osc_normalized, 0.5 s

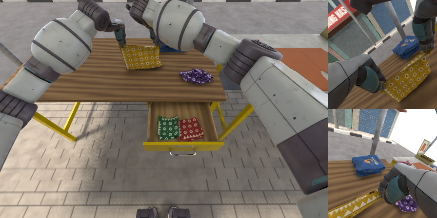R 937 36 1000, 17 10 -98, 68 -73 5, 0, tips 22 54 151, 31 65 153, 6 66 153. L 926 238 1005, 20 2 -98, -98 10 -19, 0, tips 20 -51 154, 29 -64 155, 6 -60 154. Base. Head 0 56. Camera 198 0 1406, 56 0 -83, 0 -100 0

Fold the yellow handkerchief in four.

[-0.229, -0.016, -0.228, 0.002, -0.037, -0.089, 1.00, 0.000, 0.000, 0.000, 0.000, 0.000, 0.000, 0.000, 0.000, 0.000, -0.224, -0.012, -0.225, 0.011, -0.083, -0.057, 1.00, 0.000, 0.000, 0.000, 0.000, 0.000, 0.000, 0.000, 0.000, 0.000, 0.000, 0.000, 0.000, 0.000, 0.000]
